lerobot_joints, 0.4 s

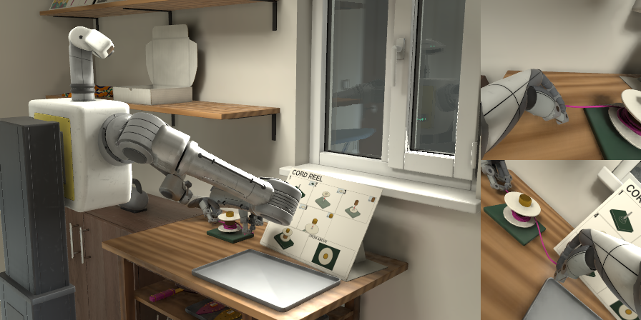R joints 48 45 -74 117 21 -73 78, 594 -99 70, 0 0 -100, 98 19 0, 0, tips 19 47 124, 20 59 125, 7 48 68, -12 47 60. L joints 66 53 -98 72 -141 -3 -70, 714 207 16, 9 -67 -73, -99 -14 0, 0, tips 19 -44 123, 20 -56 124, 7 -49 68, -11 -47 60. Torso joints 803. Base. Camera -669 -1404 673, 67 72 -19, 73 -68 -1
{"right_j1.pos": 48.1, "right_j2.pos": 44.8, "right_j3.pos": -74.2, "right_j4.pos": 116.8, "right_j5.pos": 21.0, "right_j6.pos": -72.9, "right_j7.pos": 77.7, "right_grip.pos": 0, "right_thumb_x.pos": 19.0, "right_thumb_y.pos": 47.3, "right_thumb_z.pos": 123.5, "right_index_x.pos": 20.3, "right_index_y.pos": 58.6, "right_index_z.pos": 125.1, "right_middle_x.pos": 7.3, "right_middle_y.pos": 48.4, "right_middle_z.pos": 67.9, "right_ring_x.pos": -11.5, "right_ring_y.pos": 46.9, "right_ring_z.pos": 60.1, "left_j1.pos": 65.8, "left_j2.pos": 53.1, "left_j3.pos": -98.5, "left_j4.pos": 71.5, "left_j5.pos": -141.0, "left_j6.pos": -2.8, "left_j7.pos": -70.2, "left_grip.pos": 0, "left_thumb_x.pos": 18.6, "left_thumb_y.pos": -44.5, "left_thumb_z.pos": 123.0, "left_index_x.pos": 19.6, "left_index_y.pos": -56.1, "left_index_z.pos": 124.4, "left_middle_x.pos": 7.4, "left_middle_y.pos": -48.6, "left_middle_z.pos": 68.0, "left_ring_x.pos": -10.7, "left_ring_y.pos": -46.9, "left_ring_z.pos": 60.2, "t1.pos": 802.5, "forward.pos": 0.0, "left.pos": 0.0, "turn_left.pos": 0.0}

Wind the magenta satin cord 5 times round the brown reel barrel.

{"right_j1.pos": 50.5, "right_j2.pos": 39.4, "right_j3.pos": -79.2, "right_j4.pos": 120.3, "right_j5.pos": 20.1, "right_j6.pos": -71.7, "right_j7.pos": 72.7, "right_grip.pos": 0, "right_thumb_x.pos": 21.0, "right_thumb_y.pos": 63.3, "right_thumb_z.pos": 114.8, "right_index_x.pos": 22.4, "right_index_y.pos": 42.6, "right_index_z.pos": 115.8, "right_middle_x.pos": 7.2, "right_middle_y.pos": 47.9, "right_middle_z.pos": 68.4, "right_ring_x.pos": -11.5, "right_ring_y.pos": 46.3, "right_ring_z.pos": 60.4, "left_j1.pos": 65.8, "left_j2.pos": 53.0, "left_j3.pos": -98.5, "left_j4.pos": 71.3, "left_j5.pos": -141.1, "left_j6.pos": -2.9, "left_j7.pos": -70.2, "left_grip.pos": 0, "left_thumb_x.pos": 20.8, "left_thumb_y.pos": -59.2, "left_thumb_z.pos": 115.3, "left_index_x.pos": 22.6, "left_index_y.pos": -41.7, "left_index_z.pos": 115.7, "left_middle_x.pos": 7.4, "left_middle_y.pos": -48.7, "left_middle_z.pos": 68.1, "left_ring_x.pos": -10.7, "left_ring_y.pos": -46.2, "left_ring_z.pos": 60.3, "t1.pos": 803.4, "forward.pos": 0.0, "left.pos": -0.1, "turn_left.pos": 0.0}
